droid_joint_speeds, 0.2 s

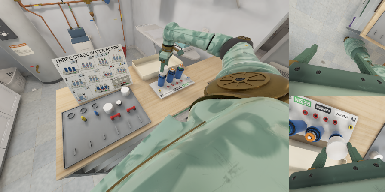R joints 59 79 -57 89 121 -109 -153, 407 -526 173, -2 3 -100, -28 96 4, 57. L joints -17 88 46 115 160 -149 87, 318 466 334, 0 0 -100, 0 -100 0, 110. Torso joints 405. Base. Head -43 52. Camera 99 -51 574, 44 -42 -79, -69 -73 0

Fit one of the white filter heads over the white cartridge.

[-0.15, -0.06, -0.03, -0.08, -0.16, 0.24, -0.14, 0.57, 0.00, 0.00, 0.00, 0.00, 0.00, 0.00, 0.00, 0.00, 0.000, 0.000, 0.000, 0.00, 0.00, 0.00]
